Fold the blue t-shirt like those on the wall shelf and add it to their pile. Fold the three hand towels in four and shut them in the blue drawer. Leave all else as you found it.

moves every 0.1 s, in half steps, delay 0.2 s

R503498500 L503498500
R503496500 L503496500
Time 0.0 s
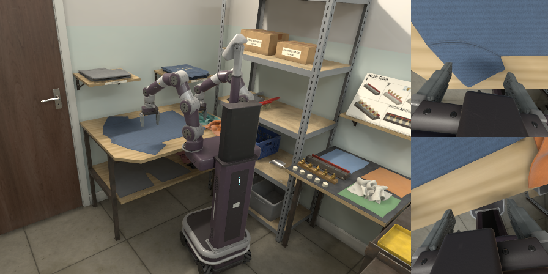C525 R501698739500600500589500545094e554607710 L421698704501600500589500546094e471607670

R501492498e500494500 L503490500e500494500
R501486498e500486500 L501484498e500486500
R503478500e500478500 L501478498e500478500
R503472500e500472500 L503472500e500472500
R503466500e500466500 L503464500e500466500
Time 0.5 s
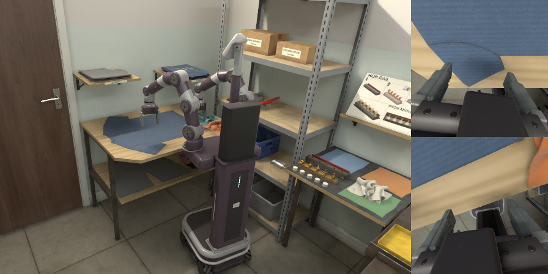C525 R501696739500600500589500545094e554605710 L421696704501600500589500546094e471604670

R501460498e500460500 L503458500e500460500
R503454500e501456498 L503454500e501456498
R503448500e504454498 L503448500e503456500
R503444500e504456498 L503444500e504454498
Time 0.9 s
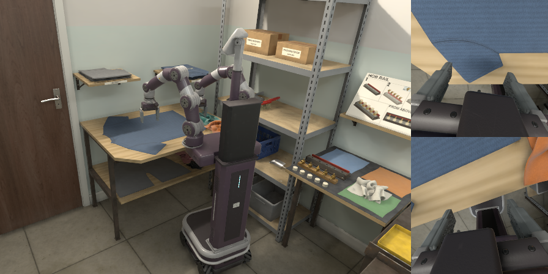C525 R501689739500600500589500545094e554597710 L421689704501600500589500546094e471596670

R501448498e501454498 L504448498e501452498
R502452497e500454500 L502452497e500454500
R504454498e500454500 L501452498e500454500
R503452500e500454500 L502452501e500454500
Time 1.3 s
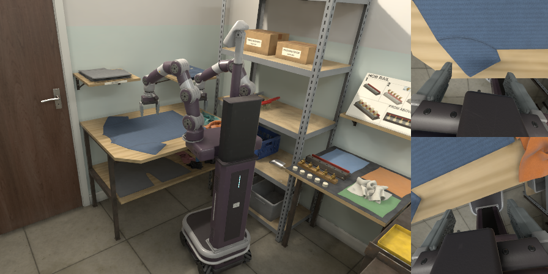C525 R501678739500600500589500545094e555587709 L421678704501600500589500546094e471586669

R503454500e499454502 L503454500e500456500
R503456500e500456500 L503454500e500456500
R503454500e500456500 L503452500e500456500
R503452500e500454500 L503452500e500454500
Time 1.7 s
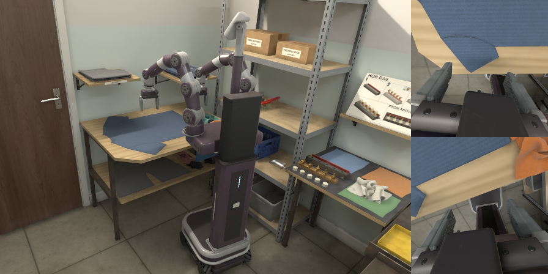C525 R501668739500600500589500545094e555578709 L421668704501600500589500546094e471577669

R503452500e500454500 L504452498e500454500
R503456500e500454500 L501454498e500456500
R501454498e500454500 L501452498e500456500
R502452497e500454500 L503452500e500454500
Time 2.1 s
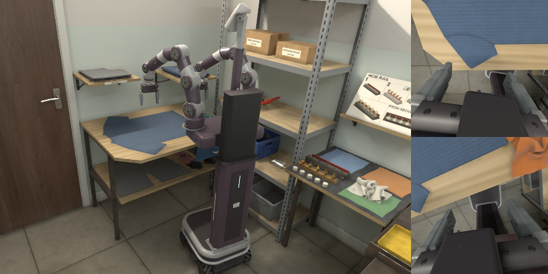C525 R501658739500600500589500545094e555568709 L421658704501600500589500546094e471567669

R504452498e500454500 L504452498e500454500
R504454498e500454500 L504452498e500454500
R503452500e500454500 L503450500e500454500
R503454500e500454500 L503454500e500456500
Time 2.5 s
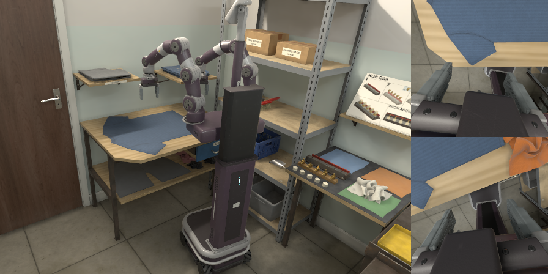C525 R501649739500600500589500545094e555558709 L421649704501600500589500546094e471557669

R503456500e500456500 L503458500e500460500
R503458500e500458500 L503458500e500460500
R503454500e501458498 L503454500e500456500
R503456500e500456500 L504454498e501456498
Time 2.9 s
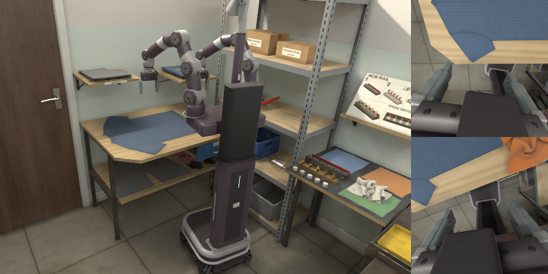C525 R501640739500600500589500545094e555549709 L421640704501600500589500546094e471548669

R503454500e500456500 L504454498e500456500
R504458498e500458500 L503456500e500460500
R501456498e501458498 L503456500e500458500
R501456498e500458500 L503454500e500458500
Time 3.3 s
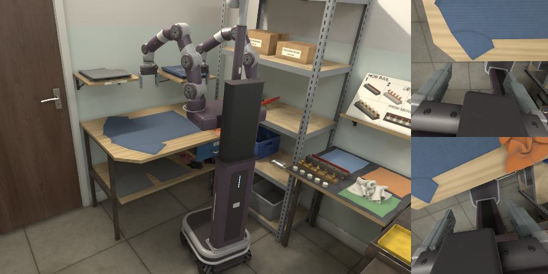C525 R501631739500600500589500545094e555540709 L421630704501600500589500546094e471539669

R503454500e500456500 L502454497e500456500
R504456498e500456500 L504456498e500458500
R504456498e500456500 L503456500e500458500
R503454500e500456500 L503454500e500456500
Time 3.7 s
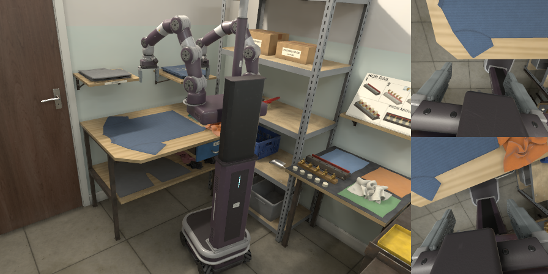C525 R501622739500600500589500545094e555531709 L421622704501600500589500546094e471530669

R503454500e500456500 L503454500e500456500
R504456498e500456500 L504454498e500458500
R504454498e501456498 L504454498e501456498
R503454500e500456500 L504454498e500456500
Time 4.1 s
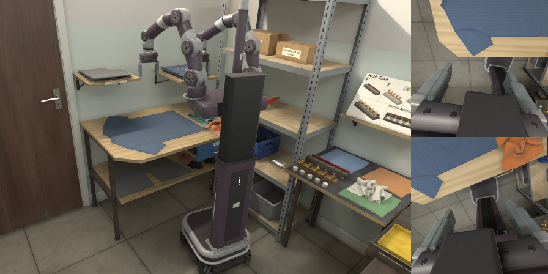C525 R501611739500600500589500545094e555522709 L421611704501600500589500546094e471521669

R503456500e500456500 L503456500e500458500
R503462500e499458502 L503460500e499460502
R504468498e497460500 L503466500e497462500
R504474498e497468500 L503472500e496466502
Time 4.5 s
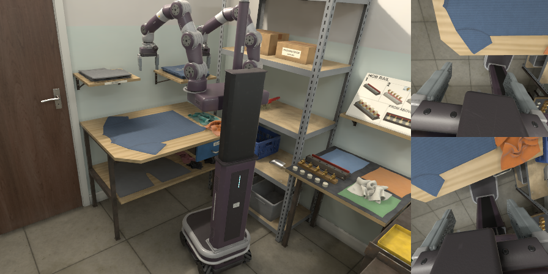C525 R501603739500600500589500545094e554512709 L421603704501600500589500546094e471512669

R504480498e499478502 L503478500e499476502
R503486500e500488500 L504486498e500488500
hold
hold
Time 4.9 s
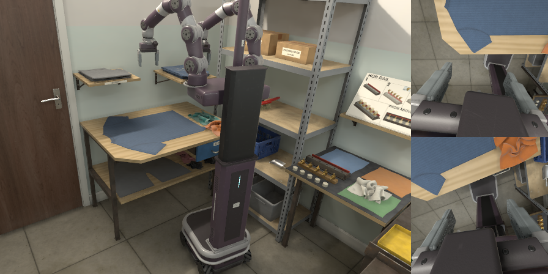C525 R501599739500600500589500545094e554507710 L421599704501600500589500546094e471507670

R506498499502502501500 L501496498
R510494507502514504500 L493486503505498503500
R518490516505528506500 L488476506508498506500
R523488519507536507500 L485470507510496507500
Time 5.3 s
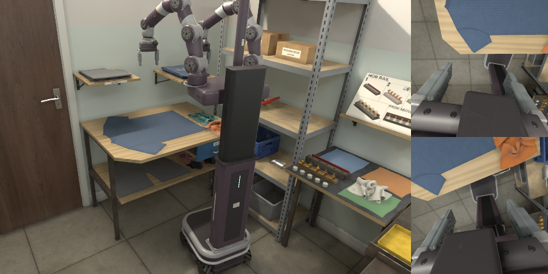C525 R501598739500600501590500544094e555507709 L420598704501600500589500546094e471507669

R523488519507538507500 L485470507508496506500
R523488519507536507500 L483470507510496507500
R522488521507536507500 L483470507510496507500
R522490521507536507500 L483470507510496507500
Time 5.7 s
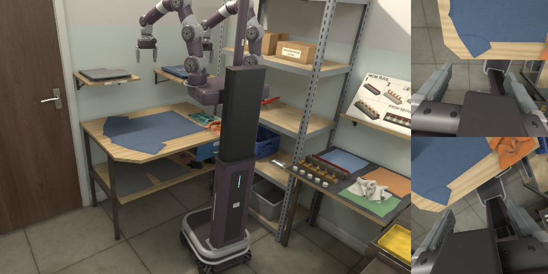C525 R505596743495600506598504520094e560505708 L416593706496600506588500548094e472506668

R521488522508536506500 L483472507508496506500
R522490521508536506500 L483472507508496506500
R522488521507536507500 L483472507511498505500
R523488519507536507500 L483470507510498507500
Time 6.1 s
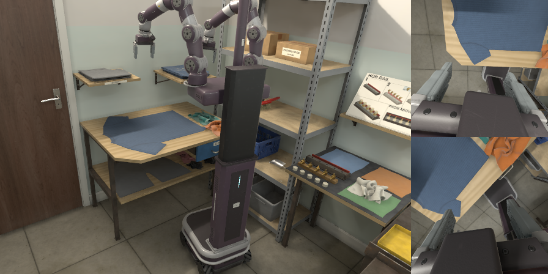C525 R509594748492599513599509494094e564504706 L412587707491599513586501551094e473505666

R525488520507536507500 L483470507510496507500
R524490522508536506500 L483470507510496507500
R522488521508538506500 L483470507510496507500
R522488521507536507500 L484472508510496507500
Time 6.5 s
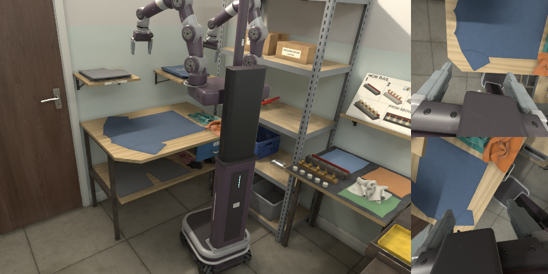C525 R513592753491598519594515468094e568504704 L408581709487597519585501553094e474505665

R524490522507536507500 L483472507510496507500
R525490520507536507500 L483470507511496505500
R525488520508536506500 L483470507509496504500
R523488519508536506500 L483472507508496506500
